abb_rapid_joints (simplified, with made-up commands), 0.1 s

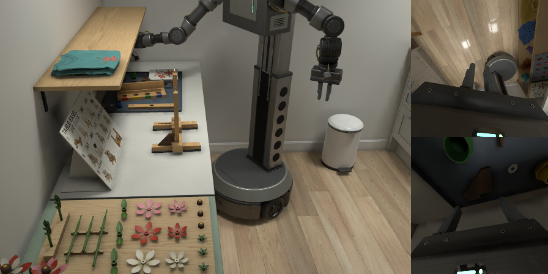R joints 36 14 41 52 20 -61 -30, 591 -630 838, 35 -24 -91, 55 83 0, 86. L joints 111 31 104 106 58 16 -19, 233 664 1070, -9 -3 -100, 48 -88 -2, 20. Torso joints 870. Base. Camera 1433 1605 1734, -48 -71 -51, -83 55 1
T_ROB_R: MoveAbsJ [35.5,13.7,41.2,52.4,19.8,-61.3,-30.1], v10, fine, tool0;
T_ROB_R: g_MoveTo 86.0;
T_ROB_L: MoveAbsJ [110.9,31.3,104.0,105.6,58.5,15.5,-19.4], v10, fine, tool0;
T_ROB_L: g_MoveTo 20.2;
Set_torso [870.0];
Set_base [0.0,0.0,0.0];

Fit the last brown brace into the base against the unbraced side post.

T_ROB_R: MoveAbsJ [35.9,14.2,42.6,48.2,17.6,-57.7,-29.6], v200, fine, tool0;
